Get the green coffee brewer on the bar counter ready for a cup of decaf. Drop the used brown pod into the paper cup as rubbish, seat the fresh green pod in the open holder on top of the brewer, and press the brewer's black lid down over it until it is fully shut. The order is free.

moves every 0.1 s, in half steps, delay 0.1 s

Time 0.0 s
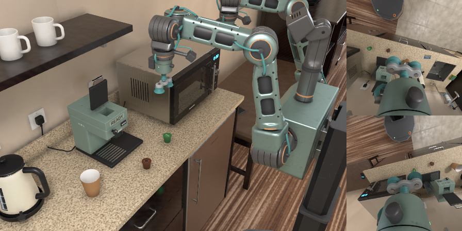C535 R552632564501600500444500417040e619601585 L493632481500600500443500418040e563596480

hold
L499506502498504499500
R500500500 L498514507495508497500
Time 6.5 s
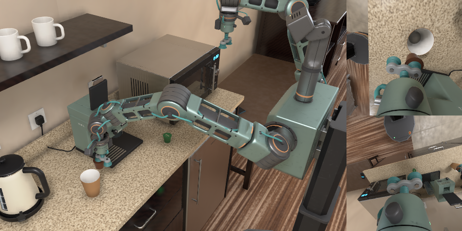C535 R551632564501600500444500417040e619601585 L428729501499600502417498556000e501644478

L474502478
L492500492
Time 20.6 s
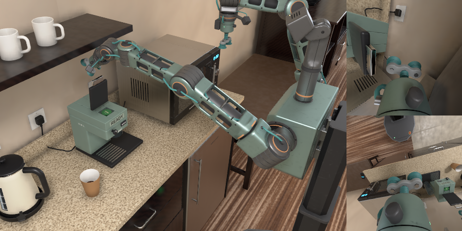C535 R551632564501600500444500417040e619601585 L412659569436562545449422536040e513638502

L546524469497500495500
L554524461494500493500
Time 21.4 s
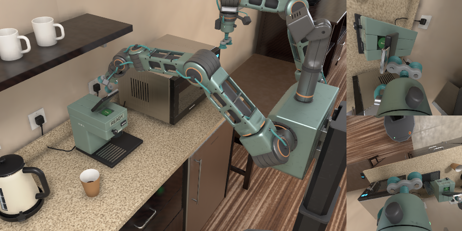C535 R551632564501600500444500417040e619601585 L431673556449579536435438545040e522620492

L519548487481500476500
L517550487483500475500
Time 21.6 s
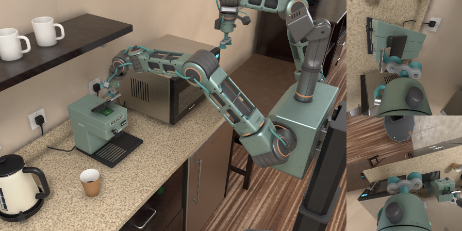C535 R551632564501600500444500417040e619601585 L433677554457585531430447548040e521622493

L516550490484500477500
L513554493484500479500
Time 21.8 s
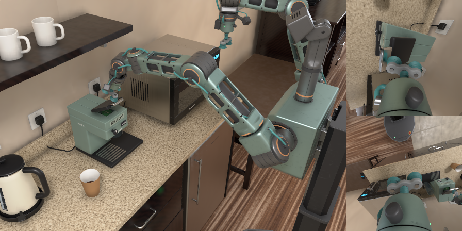C535 R551632564501600500444500417040e619601585 L435684553466591524425459552040e519625496

L511558493487500483500
L511556493493500487500
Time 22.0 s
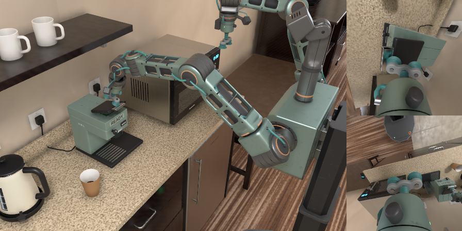C535 R551632564501600500444500417040e619601585 L437689552472594520423466554040e518627498

L507548496496500493500
L502540499
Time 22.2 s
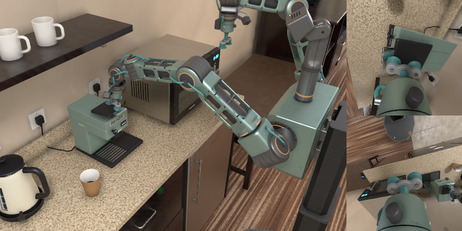C535 R551632564501600500444500417040e619601585 L437695551476596517421471555040e517630499

L497536503
L495536503
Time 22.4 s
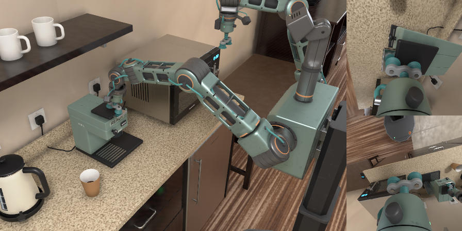C535 R551632564501600500444500417040e619601585 L438699551478596516421472555040e516631500

L495536503500500500500
L493540504
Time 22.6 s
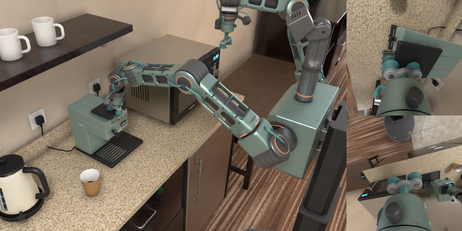C535 R552632564501600500444500417040e619601585 L437702552478596516421473555040e515633500

L493540504
hold
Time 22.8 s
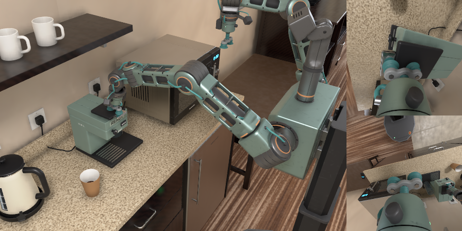C535 R553631563500600500444500417040e619601585 L437702552478596515421474555040e514634501

hold
hold
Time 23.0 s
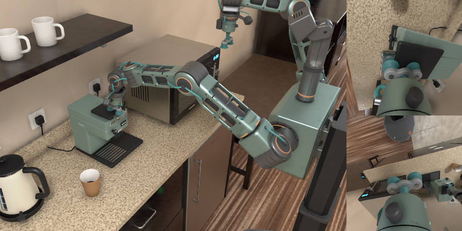C535 R553631564500600500444500417040e619601585 L437702552479597515421475555040e514635501

L496522501
L500504500
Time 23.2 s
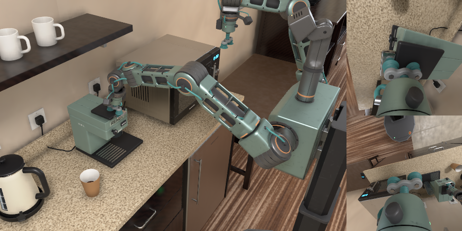C535 R553632564500600500444500417040e619601585 L437702552480597514420475555040e514635501

L505474495
L516442490
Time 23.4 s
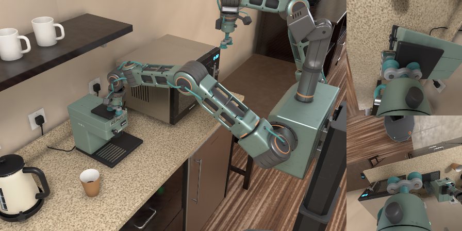C535 R551632564501600500444500417040e619601585 L437701551480597514420476555040e515633501

L531418477503500503500e533440467
L546416469e537436461
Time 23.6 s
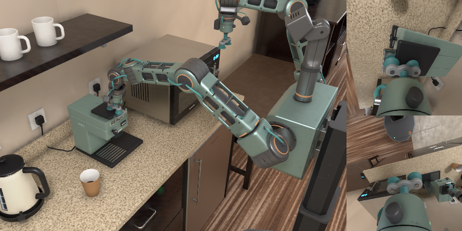C535 R551632564501600500444500417040e619601585 L438697551479597515421474555040e517630499

L553426466499500498500
L551444464497500497500
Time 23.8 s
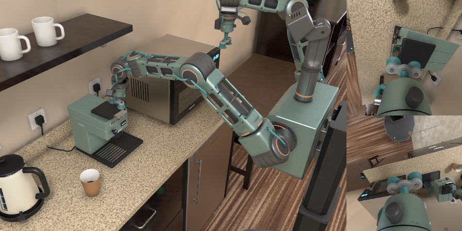C535 R552632564501600500444500417040e619601585 L445686546479596515421474555040e523620493

L540460471
L528474480
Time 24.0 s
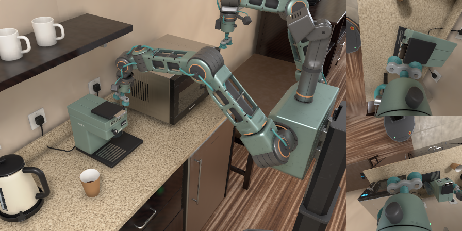C535 R552632564501600500444500417040e619601585 L449681543479597515421475555040e526617491

L514488490
L503496497499500498500
